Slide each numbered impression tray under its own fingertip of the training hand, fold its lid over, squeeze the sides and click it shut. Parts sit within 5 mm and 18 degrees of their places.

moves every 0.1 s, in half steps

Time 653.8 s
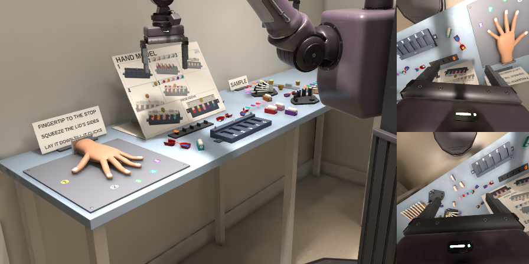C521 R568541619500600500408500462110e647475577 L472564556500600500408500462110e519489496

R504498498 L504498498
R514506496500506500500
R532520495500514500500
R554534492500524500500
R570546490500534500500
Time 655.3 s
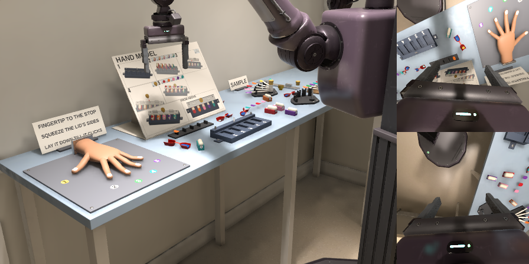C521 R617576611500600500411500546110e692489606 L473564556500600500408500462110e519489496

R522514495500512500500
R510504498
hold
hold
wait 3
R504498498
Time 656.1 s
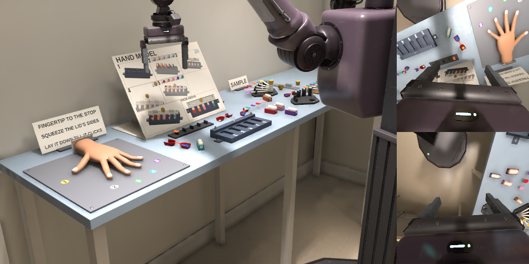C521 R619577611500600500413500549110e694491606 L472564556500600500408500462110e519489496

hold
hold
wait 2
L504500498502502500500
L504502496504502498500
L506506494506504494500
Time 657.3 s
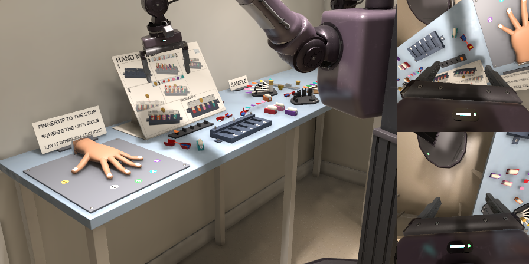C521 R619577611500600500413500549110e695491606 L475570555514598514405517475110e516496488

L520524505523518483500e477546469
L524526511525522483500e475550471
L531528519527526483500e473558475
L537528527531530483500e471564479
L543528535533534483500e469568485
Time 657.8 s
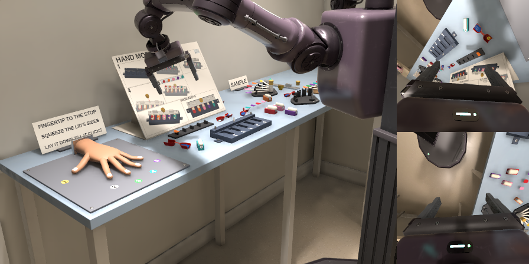C521 R619577611500600500413500548110e695491606 L482578560536587533407536506110e509511480

L549526542535536485500e470570491
L556522550540538487500e470574499
L560518556542542489500e466576513
L564516560542546493500e465574525
L568514564544548496500e467568533
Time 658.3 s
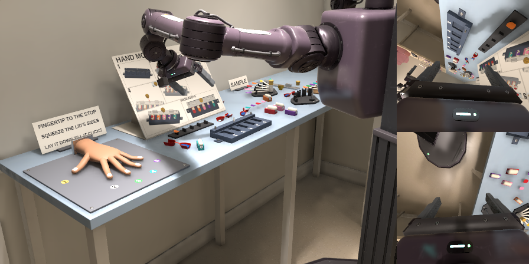C521 R619577611500600500413500549110e695491606 L498584576561567543424533556110e501531481

L574514565546550500500e469564541
L576512565546552506500e470556553
L578508565546554510500
L580506563547556514500
L582506559547556516500e479526575
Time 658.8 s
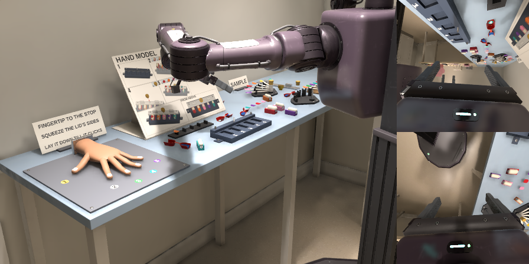C521 R619577611500600500413500549110e695491606 L519587594577555533464494593110e493545496

L582502555547556520500e481510577
L580496549547558524500e487498583
L577498541543560525500e489484588
L571498536543560527500e497472584
L563496532543558529500e505464578
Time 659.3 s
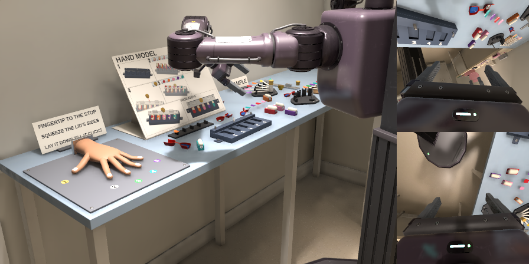C521 R619577611500600500413500549110e695491606 L540587607576563513524453585110e490543518

L553498524539558531500e507454574
L543498519535558531500e514442572
L531498517533556533500e518436561
L518500513531552533500e524436551
L506498510527550533500e528436545
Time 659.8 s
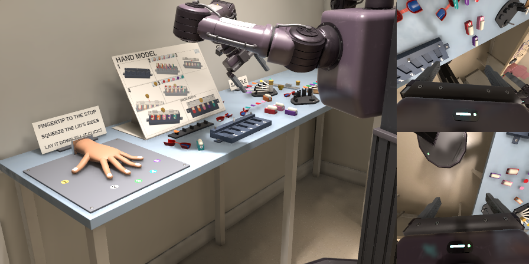C521 R619577611500600500413500549110e695491606 L548588612557582500575448540110e494528536

L496496508523548533500e531434539
L488494508519544533500e535432533
L480490507517542531500e537436525
L474488505515538529500e537440517
L470486505511534530500e538444513
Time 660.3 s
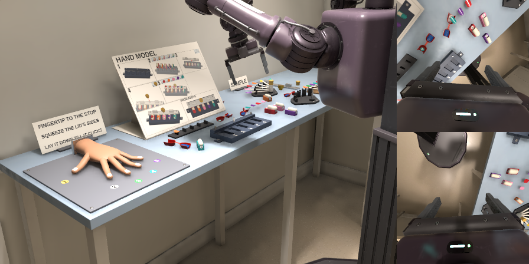C521 R619577611500600500413500548110e695491606 L543586614529596497596471497110e503510542

L468482505509530528500e538450511
L468480503507526526500e534456507
L468480501507522522500e530460503
L472482501505518520500e528466501
L476484501503516516500e526474503
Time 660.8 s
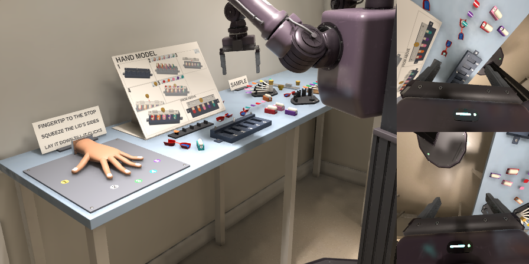C521 R619577611500600500413500548110e695491606 L534581615507600499596493474110e512498543

L480486499502512514500e520480503
L484488499502508510500e516484501
L490492498500504506500
L496496498500502504500
hold
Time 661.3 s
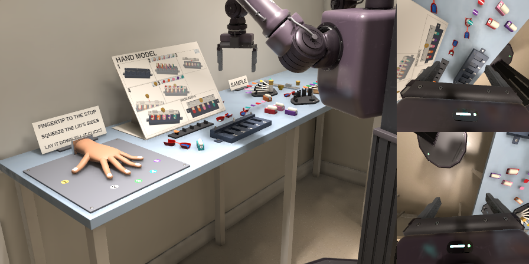C521 R619577611500600500413500548110e695491606 L531579616500600500595500468110e515494542

hold
hold
hold
L502498498
L504498496
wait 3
R502500498500500500460 L506512514500500500460
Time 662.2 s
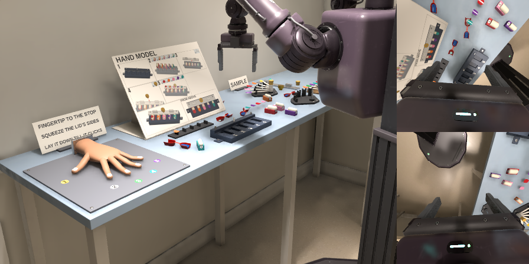C521 R619577611500600500413500548110e695491606 L531579615500600500595500468110e515494542

R502500498500500500460 L515526529500500500460
R502500500500500500460 L522540545500500500460
L526550555e512532568
R500498498500500500460 L528558563502500498460e513546574
R500500498500500500460 L528558563502500498460e523544573
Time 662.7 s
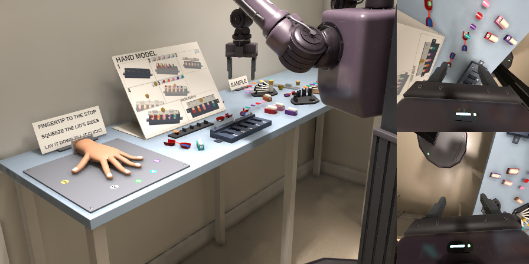C521 R620577611500600500413500549076e694491606 L537590629500600500595499469068e519501558

R500498498500500500467 L526552555502500500472
R502498496 L524542547
L517532535e520534543
L511522524e509534532
L504510510e505522518
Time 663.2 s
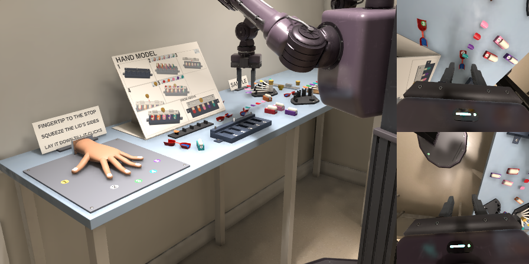C521 R620577611500600500413500548043e695491606 L542602641500600500595500469040e524510570

hold
R500498498
hold
hold
hold
hold
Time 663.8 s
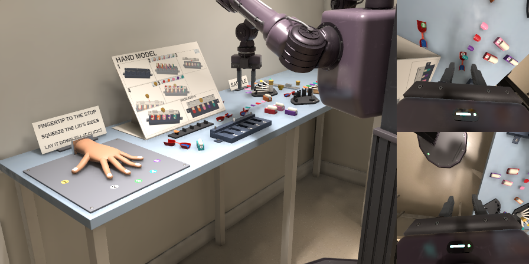C521 R620577611500600500413500549043e695491606 L542602642500600500595500469040e524510571

R498500496
hold
hold
hold
L498510486500500500497
L493522472
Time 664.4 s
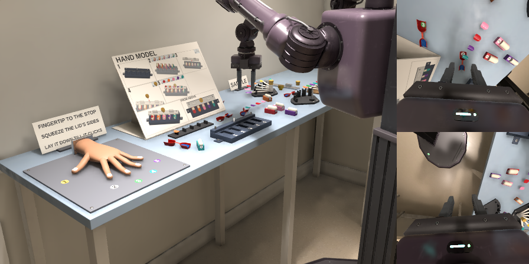C521 R619577611500600500413500548043e694491606 L542603641500600500595500469040e523511570

L489534460
L486540454
L486550452
L489556458e470534489
L493554474e476542499
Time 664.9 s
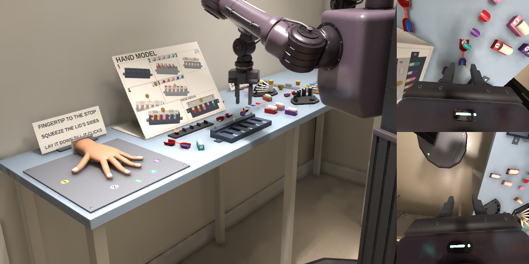C521 R619577611500600500413500548043e694491606 L539616630500600500595500469037e514516565

L498546488e488538508
L502534496
L502522498
L500510500
hold
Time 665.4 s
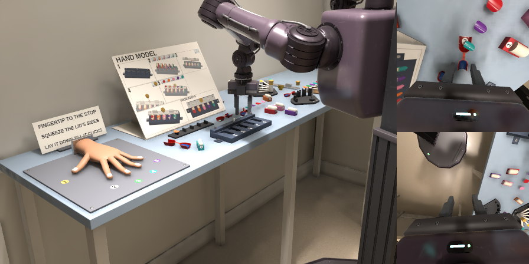C521 R619577611500600500413500549043e694491606 L538624628500600500595500469037e512522566

hold
L502498498500500500497
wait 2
L502498498500500500496
hold
L500498498500500500497
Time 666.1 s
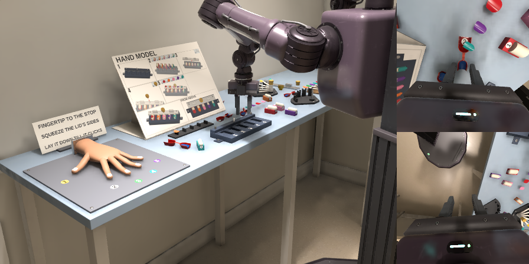C521 R619577611500600500413500548043e694491606 L538624628500600500595500469030e512522566

hold
L500500498500500500497
hold
L500498498500500500497
hold
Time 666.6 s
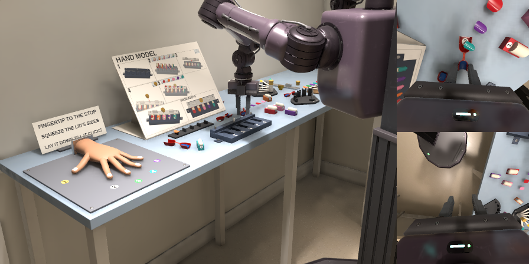C521 R619577611500600500413500548043e694491606 L538624628501600500595499469024e512522566

L502498498500500500497
hold
hold
L500500496
L498500492
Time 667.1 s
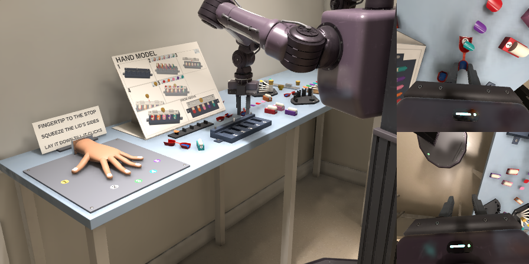C521 R619577611500600500413500548043e694491606 L538624628501600500595499469022e512522566

L496500486
L495500480
L493498474
L493498472
L493498474
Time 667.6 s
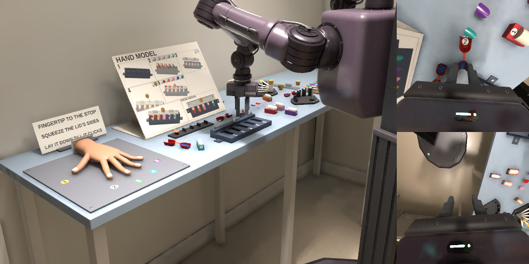C521 R619577611500600500413500548043e694491606 L536624622501600500595499469022e509522562

L493498478
L495498484500500500513
hold
L500500496
hold
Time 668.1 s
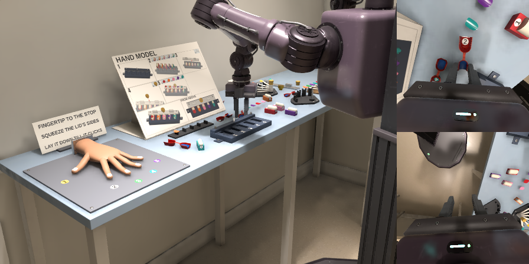C521 R619577611500600500413500549043e694491606 L535624620501600500595499469032e507521559

hold
hold
hold
L502494498
L500486498
L500472500
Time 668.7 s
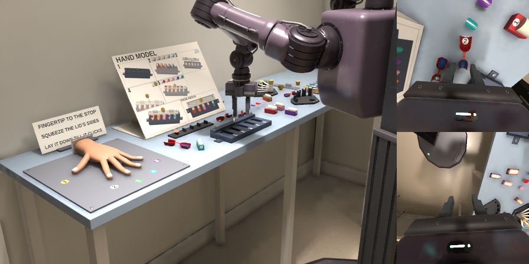C521 R619577611500600500413500548043e694491606 L535622620501600500595499469035e507521559

L502462502500500500505
L509464520
L515472537
L518476545
L518478543
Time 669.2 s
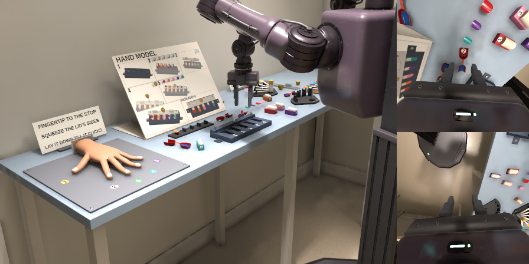C521 R619577611500600500413500548043e694491606 L538614628501600500595499469040e511518563

L513482534
L509488520
L504494508
hold
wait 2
L500498498
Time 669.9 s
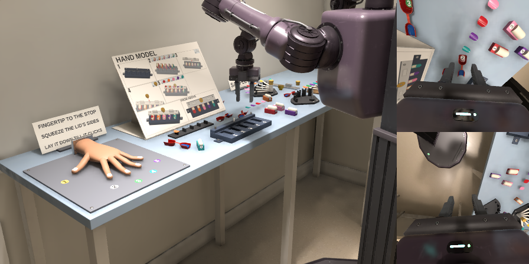C521 R619577611500600500413500548043e694491606 L540612632501600500595499469040e515517566

hold
L498498498
hold
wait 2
L502516500
L504532500
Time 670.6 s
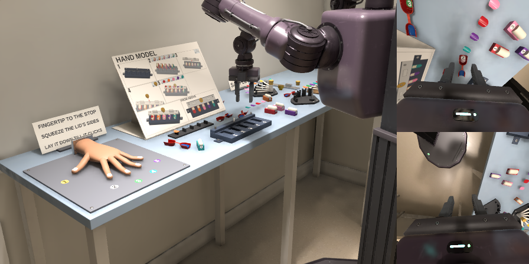C521 R619577611500600500413500548043e694491606 L540614633501600500595499469040e515518567

L502542498
L500544498
L502536496
L502524498
L502510498
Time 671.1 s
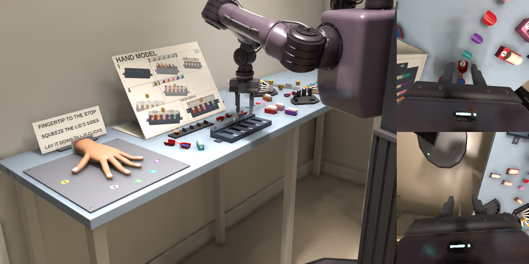C521 R619577611500600500413500548043e694491606 L540624633501600500595499469040e515523569

L500502498
hold
hold
L502498498500500500496
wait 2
L500500498500500500496
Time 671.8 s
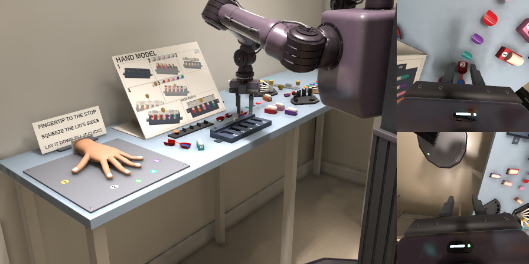C521 R619577611500600500413500548043e694491606 L540624633501600500595499469036e515523569

L500500498500500500496e506494504
L500498498500500500496e506494504
L502498498502500500496
L500498498502500500496
L500498498500500500496
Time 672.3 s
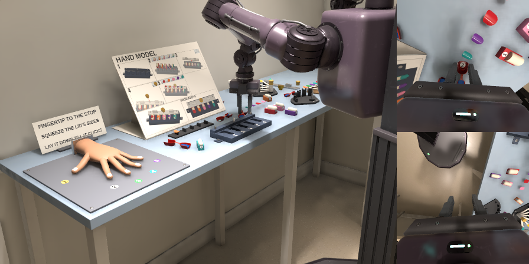C521 R619577611500600500413500548043e694491606 L540624633501600500595499469027e515523569

L500498498500500500496
L502500498500500500496
hold
L500496498
L500486498
L500472498
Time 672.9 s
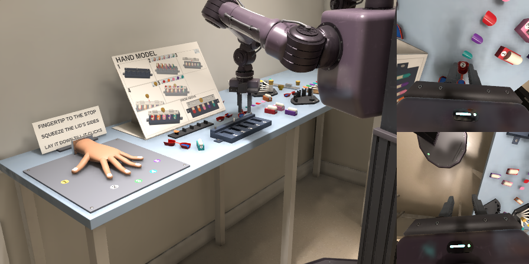C521 R619577611500600500413500548043e694491606 L540622633501600500595499469024e515522569

L500456498
L500444498
L502434498
L502432498
L500440498
